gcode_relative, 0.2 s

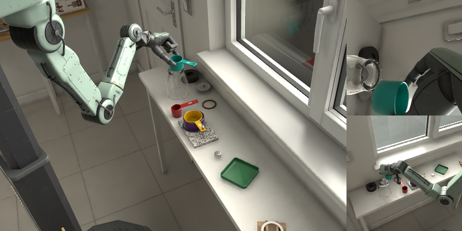R 658 135 228, 38 -51 -77, 81 59 1, 39, tips 20 17 149, 20 96 150, 8 54 76, -14 52 68. Base. Camera -228 -990 1064, 46 62 -63, 74 -66 -11

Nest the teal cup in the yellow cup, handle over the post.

G91 G1 X-24.9 Y-49.8 Z-7.8 A-0.1 B-0.3 C-8.7 S23.8
